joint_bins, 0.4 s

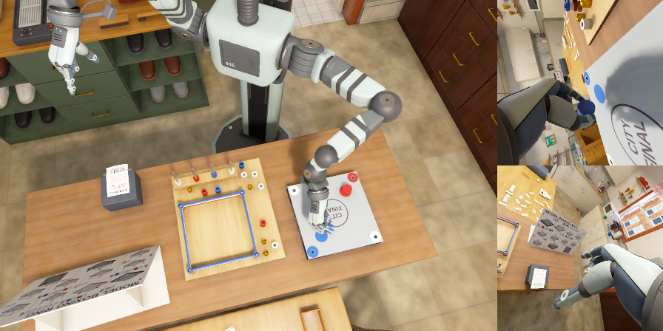R joints 157 -1 18 35 74 -74 -64, 520 -216 534, 0 0 -100, 100 0 0, 61, tips 13 -11 103, 13 89 104, 5 36 63, -8 34 55. L joints 113 71 56 111 54 49 -85, 511 462 81, 9 68 -73, -99 14 0, 16, tips 13 -19 104, 13 -58 105, 5 -37 56, -8 -34 50. Torso joints 756. Base. Camera 829 333 1137, -37 -16 -92, -38 92 -1

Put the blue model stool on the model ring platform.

128 128 127 128 127 128 129 193 128 128 128 128 128 128 128 128 128 128 128 128 147 141 141 113 141 70 129 4 128 128 128 128 128 128 128 127 126 128 128 127 128 128 128 128
